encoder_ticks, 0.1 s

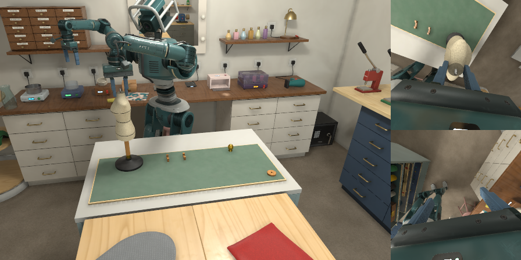R joints 8 116 5 106 118 -95 17, 343 -439 346, 0 0 -100, 0 -100 0, 110. L joints 116 43 -98 72 105 -104 91, 531 300 359, 1 -1 -100, 88 -47 1, 36. Torso joints 490. Base. Camera 1153 1212 730, -69 -57 -45, -64 77 0
2134,3363,2103,3256,3391,973,2238,110,3363,2536,929,2863,3244,864,3085,36,490,0,0,2048

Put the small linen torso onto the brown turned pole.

2135,3362,2102,3256,3390,972,2238,110,3358,2540,930,2873,3242,870,3091,0,490,0,0,2048
